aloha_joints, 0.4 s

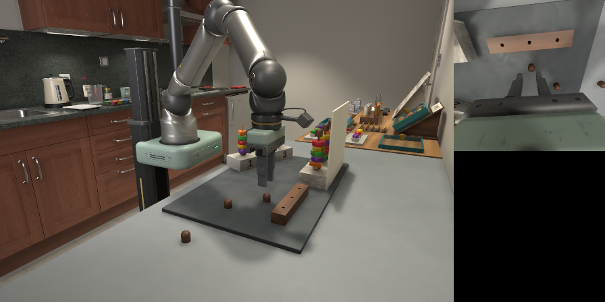R joints 17 41 -23 86 18 57 -43, 535 -310 65, 0 0 -100, -3 -100 0, 28. Torso joints 501. Base. Camera 761 -892 314, -47 84 -28, 87 49 -2
[0.289, 0.714, -0.408, 1.506, 0.320, 0.987, -0.759, 0.25, 0.501, 0.000, 0.000, 0.000]

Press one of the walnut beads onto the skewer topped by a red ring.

[0.302, 0.742, -0.401, 1.481, 0.327, 0.981, -0.764, 0.25, 0.501, 0.000, 0.000, 0.000]
